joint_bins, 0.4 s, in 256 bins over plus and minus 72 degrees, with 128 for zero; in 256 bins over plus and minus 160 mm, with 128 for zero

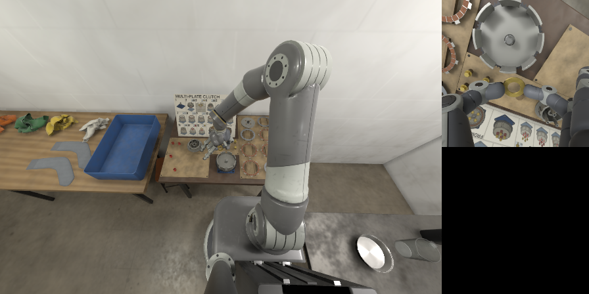R joints 1 35 27 119 -38 37 -77, 495 177 115, 1 1 -100, -40 92 0, 28, tips 0 -28 158, 30 109 170, 0 23 159, -30 107 171. Torso joints 845. Camera 9 159 875, 55 1 -84, 3 -100 0

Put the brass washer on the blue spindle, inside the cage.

126 118 120 146 138 115 161 22 128 128 128 128 128 128 128 128 128 128 127 129 128
